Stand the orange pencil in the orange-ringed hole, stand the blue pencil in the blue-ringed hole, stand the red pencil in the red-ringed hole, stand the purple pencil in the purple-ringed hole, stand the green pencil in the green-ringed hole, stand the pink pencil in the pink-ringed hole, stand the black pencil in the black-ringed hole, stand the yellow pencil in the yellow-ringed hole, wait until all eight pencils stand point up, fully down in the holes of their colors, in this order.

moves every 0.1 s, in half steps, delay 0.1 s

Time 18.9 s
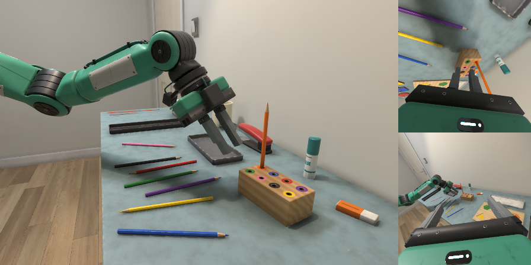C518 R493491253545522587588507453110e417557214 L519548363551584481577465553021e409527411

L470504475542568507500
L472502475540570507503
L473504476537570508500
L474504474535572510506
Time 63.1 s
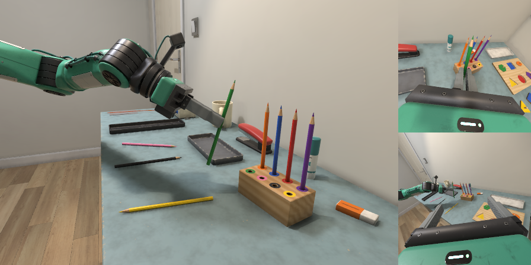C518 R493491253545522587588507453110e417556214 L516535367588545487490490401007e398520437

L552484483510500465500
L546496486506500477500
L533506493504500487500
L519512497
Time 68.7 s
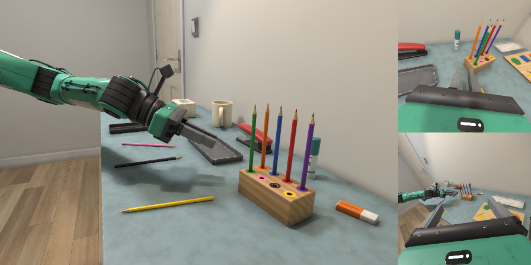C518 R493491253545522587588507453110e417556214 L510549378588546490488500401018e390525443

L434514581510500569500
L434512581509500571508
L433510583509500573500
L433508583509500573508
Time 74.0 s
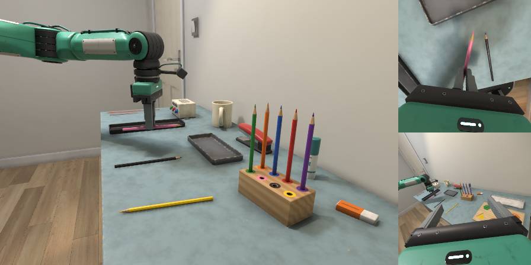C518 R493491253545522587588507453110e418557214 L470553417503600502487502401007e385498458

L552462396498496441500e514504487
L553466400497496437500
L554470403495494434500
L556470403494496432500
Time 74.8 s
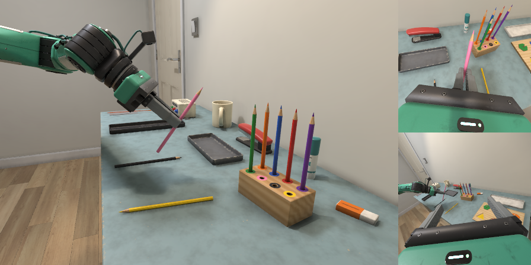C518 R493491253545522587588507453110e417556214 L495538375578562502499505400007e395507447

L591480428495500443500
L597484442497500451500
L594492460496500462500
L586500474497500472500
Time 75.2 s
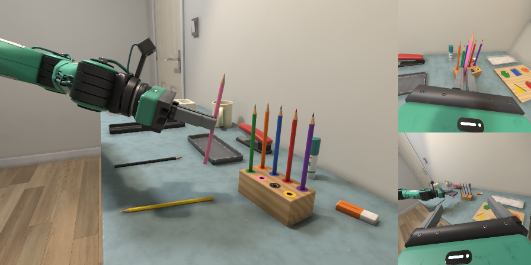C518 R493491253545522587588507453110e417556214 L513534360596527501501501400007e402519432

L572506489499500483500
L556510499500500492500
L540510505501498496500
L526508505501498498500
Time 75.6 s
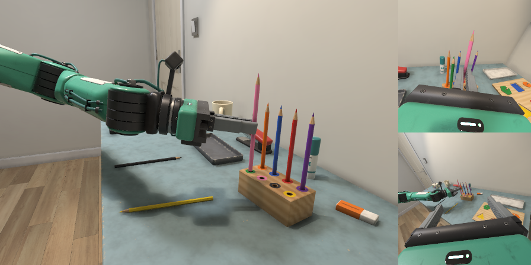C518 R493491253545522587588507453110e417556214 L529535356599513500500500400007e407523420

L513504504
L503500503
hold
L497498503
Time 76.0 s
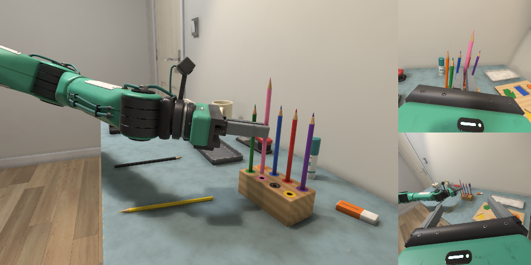C518 R493491253545522587588507453110e417556214 L533536356599513501501500400007e409524417

hold
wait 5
L498500501
L499502502
L499504502
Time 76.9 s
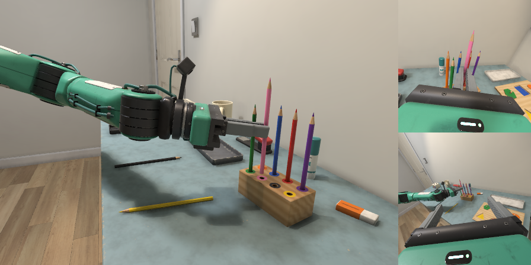C518 R493491253545522587588507453110e417556214 L533536356599513501501500400007e408524417

L499506502
L498506501
L498504501
L498502501
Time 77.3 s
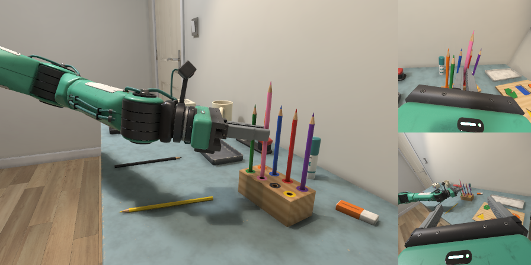C518 R493491253545522587588507453110e417556214 L534538356599513501501500400007e408524416

L498502501
L498502501
L498502501
L498502501
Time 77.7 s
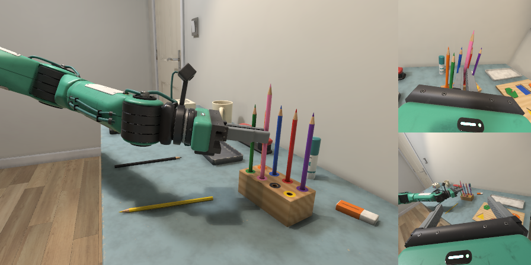C518 R493491253545522587588507453110e417556214 L534539356599513501501500400007e408525416

L498504501
L498504501
hold
hold
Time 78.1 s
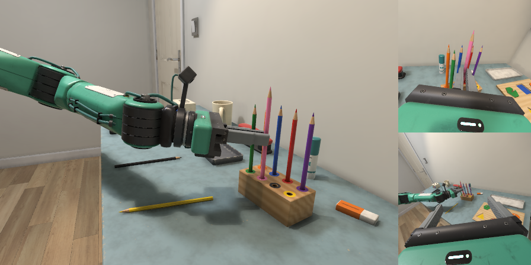C518 R493491253545522587588507453110e417556214 L534540356599513501501500400007e408526416

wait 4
L498496501
hold
hold
hold
L496504501
L496512501
L498520501
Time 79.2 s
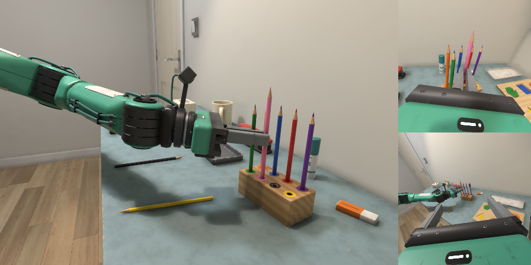C518 R493491253545522587588507453110e417556214 L534540356599513501501500400007e408526416

L498522501
L498522501
L498522501
L498518501
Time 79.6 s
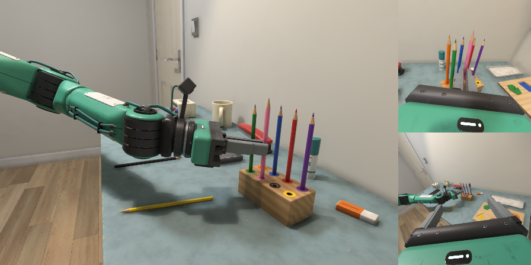C518 R493491253545522587588507453110e417556214 L534545356599513501501500400007e407528414

L498512501
hold
L498502499500500500515
L498500499500500500511
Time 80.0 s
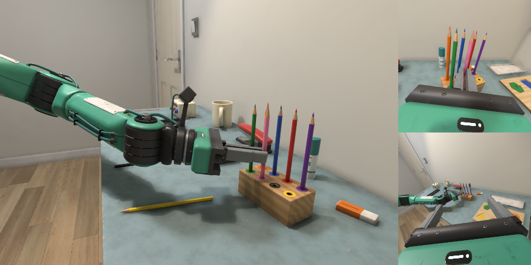C518 R493491253545522587588507453110e417556214 L534548356599513501501500400007e407530414

hold
hold
L496496501
hold
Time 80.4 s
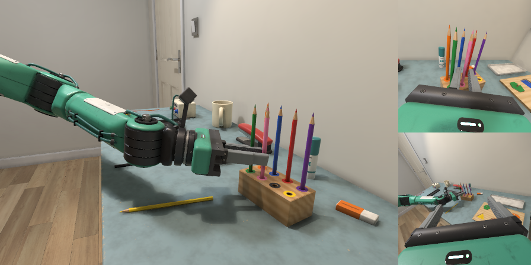C518 R493491253545522587588507453110e417556214 L534549356599513501501500400018e407530413

hold
hold
L496498501
L481496501
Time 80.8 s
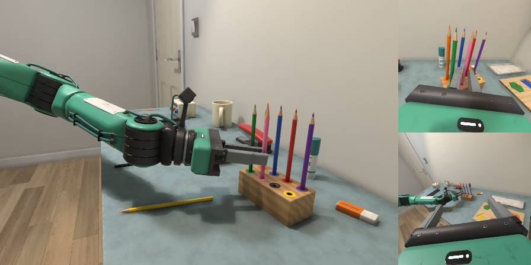C518 R493491253545522587588507453110e417556214 L534548356599513501501500400018e407530413

L462492502
L438490506498500506500
L421486509496500513500
L403484514492500529500
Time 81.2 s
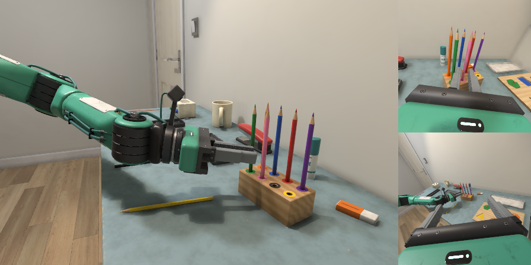C518 R493491253545522587588507453110e417556214 L527547356599514501501500400018e404531419

L393486518488498542500
L391490526487496554500
L396492531487496563500
L402494537488494567500
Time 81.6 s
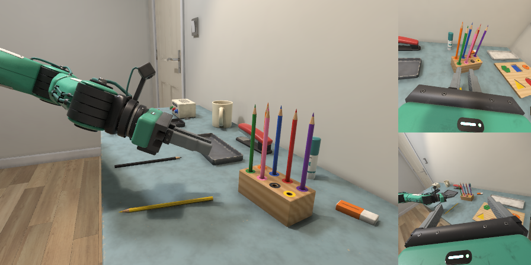C518 R493491253545522587588507453110e417557214 L506545360592540500504493400018e398525433

L407498543487492569506
L413502551488490572500
L418504556488490572508
L422506563490488572500
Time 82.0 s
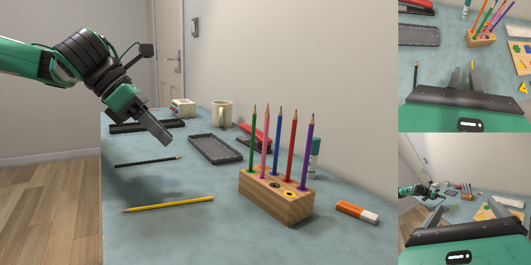C518 R493491253545522587588507453110e417557214 L487545368563578499514487402024e396514442

L428512571493488571506
L436516580496488567500
L447522585496488559500
L472530586499490549500
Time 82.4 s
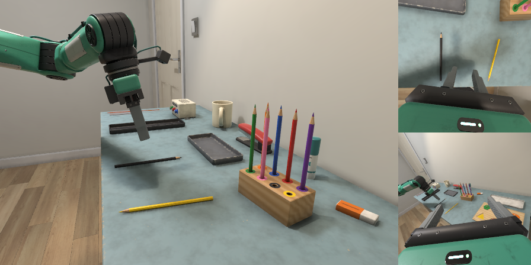C518 R493491253545522587588507453110e417556214 L472548382519598497527491404038e394509447

L497534578500492537500
L517530557500494523500
L529526539500496515500
L528518525
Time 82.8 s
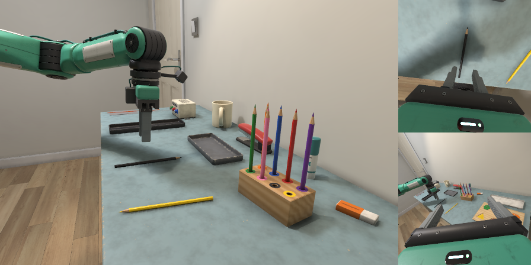C518 R493491253545522587588507453110e417556214 L470555397492600495534498406038e395509447

L523512513
L510504507
hold
L499498502
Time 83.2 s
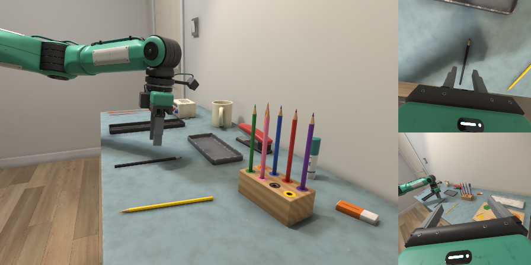C518 R493491253545522587588507453110e417556214 L475558401488599495535500406038e397509443

hold
hold
hold
hold
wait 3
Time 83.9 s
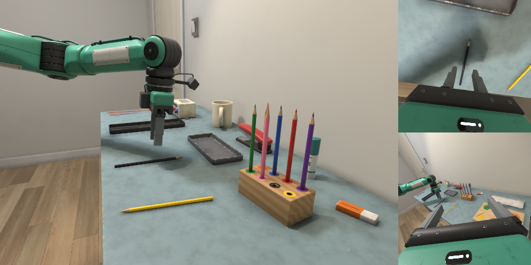C518 R493491253545522587588507453110e417556214 L475558401489599496535500406038e398509443

L498500499
hold
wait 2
L488516497500500500490
L479534494500502500489
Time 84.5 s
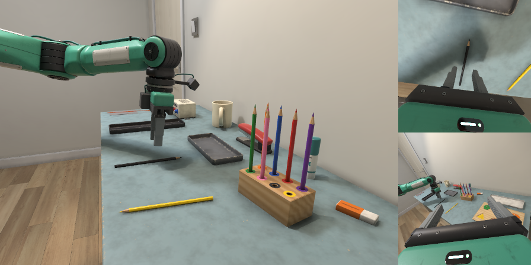C518 R493491253545522587588507453110e417556214 L475558400489599496535500406038e398509443

L475550493e488520505
L477550494
L481542495
L487530496
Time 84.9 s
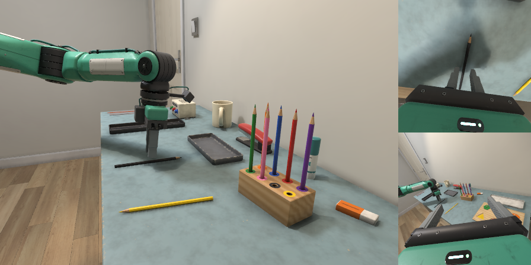C518 R493491253545522587588507453110e417557214 L472567399489599496534500406027e395513444

L492518500
L498510501
hold
hold
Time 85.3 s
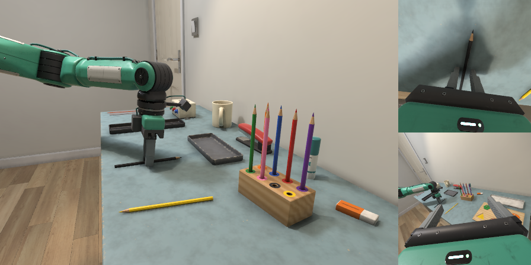C518 R493491253545522587588507453110e417556214 L470571398489599496534500406027e394515445

hold
L498502501500500500473
hold
hold
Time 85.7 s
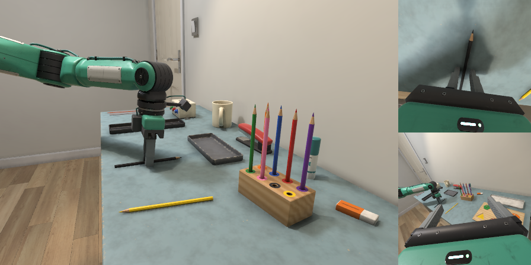C518 R493491253545522587588507453110e417557214 L470571398489599496534500406014e394515444

hold
hold
L498500499
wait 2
L498480499
L501458498
L508430486500502494500
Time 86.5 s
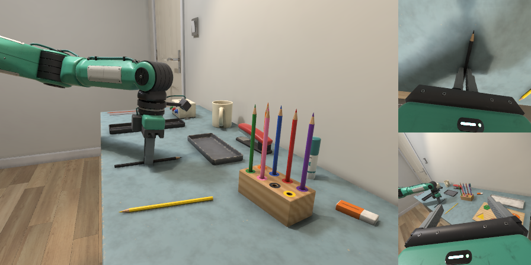C518 R493491253545522587588507453110e417557214 L470571398489599496534500406007e394515445

L517416469500504485500
L534414445500506469500
L548424424500508454500
L557438414502512442500
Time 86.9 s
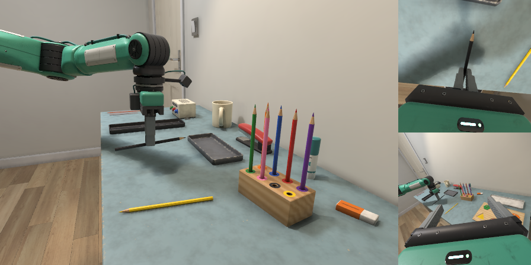C518 R493491253545522587588507453110e417556214 L474555392500600496531497405007e397509444

L560448413503512437500
L560458417505512431500
L564462420508512427500
L567466423510512426500
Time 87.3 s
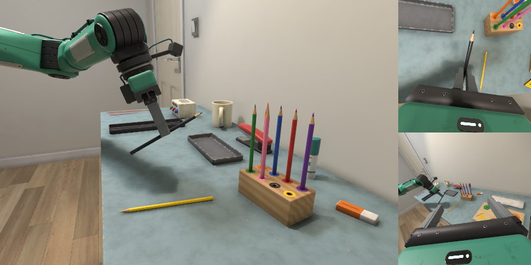C518 R493491253545522587588507453110e418556214 L487544375542591498520488403007e400508441

L570468426510512428500
L579470433512510427500
L586474439514508429500
L594480447514506435500
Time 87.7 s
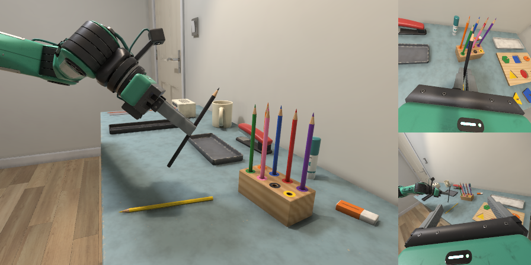C518 R493491253545522587588507453110e418556214 L503537359581559499507490401007e403513434

L599484459512504441500
L595492472511502453500
L585502484507500467500
L570506495505500481500
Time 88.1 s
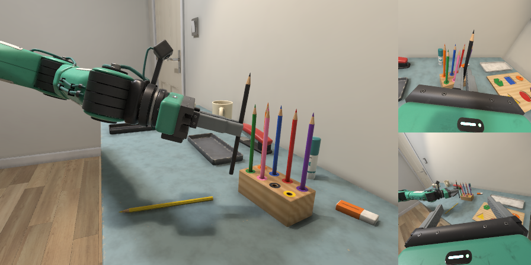C518 R493491253545522587588507453110e418556214 L523534350598522501501498400007e408521420

L554510500503500488500
L536508504
L522510504
L509504505
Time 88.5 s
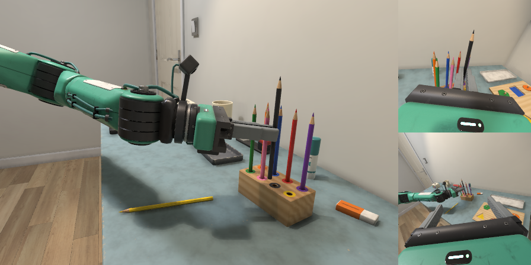C518 R493491253545522587588507453110e418556214 L536535349599512501501500400007e411522411

hold
hold
L499498502
hold
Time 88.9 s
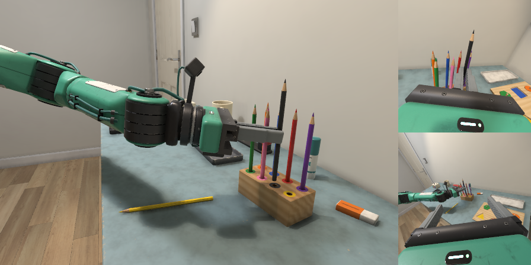C518 R493491253545522587588507453110e418556214 L537536349599512501501500400007e412522410

hold
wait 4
L498500501
L498502501
L498506501
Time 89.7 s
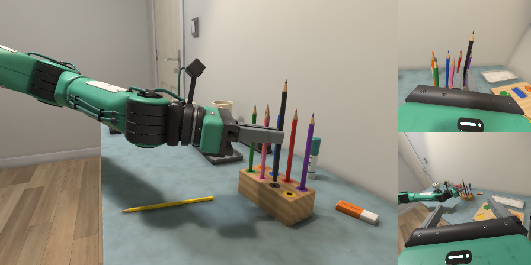C518 R493491253545522587588507453110e418556214 L537536349599512501501500400007e412522409

L498506501
L498506499
L498502499
L498502501
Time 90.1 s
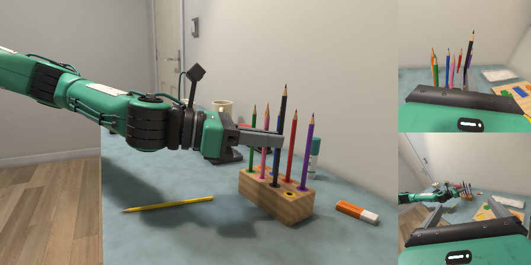C518 R493491253545522587588507453110e418556214 L538538349599512501501500400007e412523409

L498500501
L498500501
L498500499
L498502501
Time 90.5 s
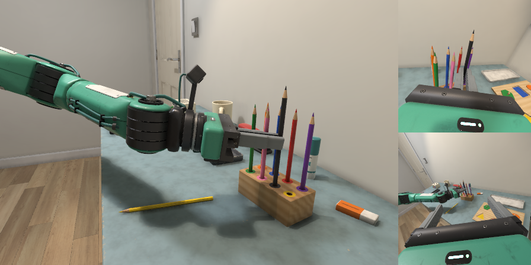C518 R493491253545522587588507453110e418556214 L538539349599512501501500400007e412524408

L498504501
L498504501
hold
hold
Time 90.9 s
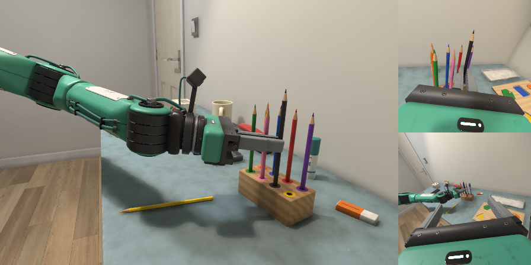C518 R493491253545522587588507453110e418556214 L538540349599512501501500400007e412524408

hold
L496504501
L496512501
L498520501
L498522501
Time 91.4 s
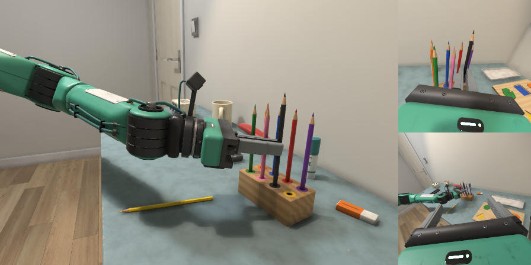C518 R493491253545522587588507453110e418556214 L538542349599512501501500400007e411525408

L498522501
L498520501
L498516501
L498512501
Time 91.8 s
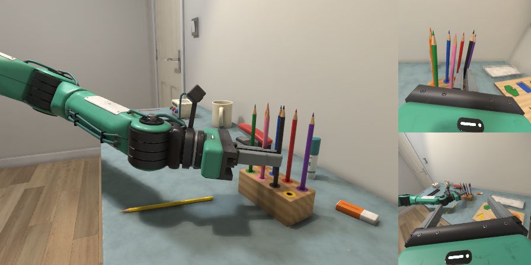C518 R493491253545522587588507453110e418556214 L538547349599512501501500400007e411527406

L496506501
L496502501501500498514
L498500501501500498511
hold
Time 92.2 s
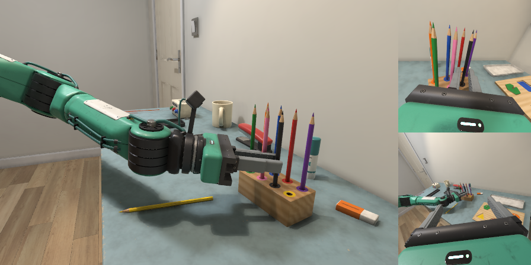C518 R493491253545522587588507453110e418556214 L537549349599512501501500400020e410529406

hold
L498496501
hold
hold
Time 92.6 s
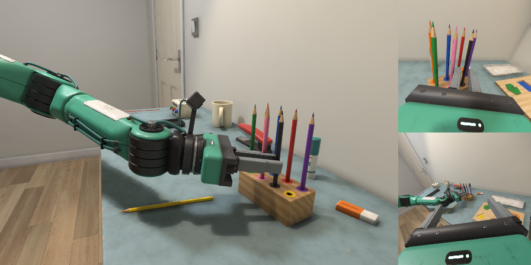C518 R493491253545522587588507453110e418556214 L538549349599512501501500400018e410529405

hold
hold
L494496500
L481496501
L463496500
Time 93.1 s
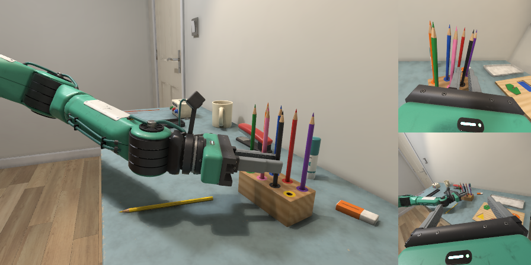C518 R493491253545522587588507453110e418556214 L537549349599512501501500400018e410529406

L441492502e482506541
L423486499
L404476500
L388472498499500502503
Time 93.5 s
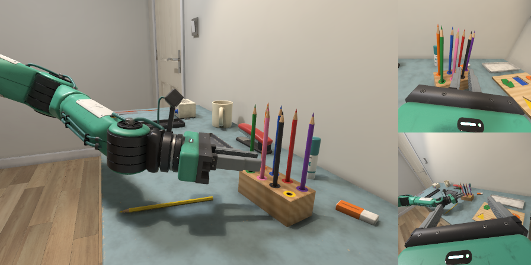C518 R493491253545522587588507453110e418556214 L527547349599512501501500400018e406530414

L386468499496496513500
L390470499496490530506
L404476500492484550500
L415486499491480564508
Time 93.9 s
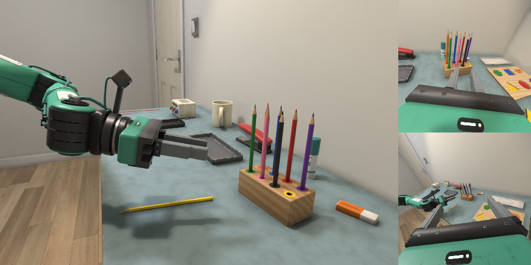C518 R493491253545522587588507453110e417556214 L504542349598522504504499400027e400531425

L421498499491476568500
L422508497494476567503
L426526498496482553500
L434538500496488536500
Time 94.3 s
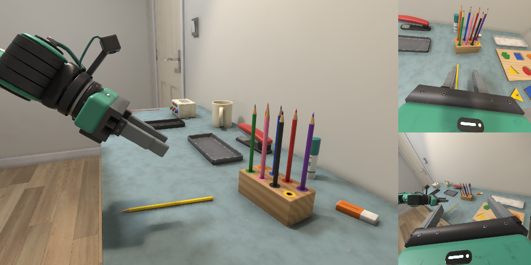C518 R493491253545522587588507453110e417556214 L488541348577562514520498402038e405526422

L452550501499492518500
L471552500
L487546501
L493534502
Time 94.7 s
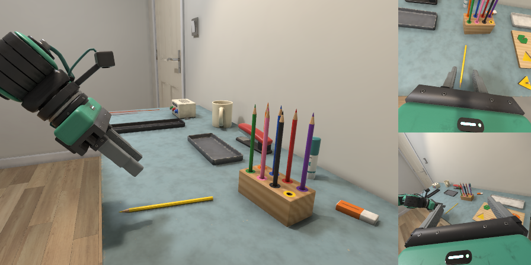C518 R493491253545522587588507453110e418556214 L478551348565574518526500403038e403530420

L498516501
L498504501
hold
hold
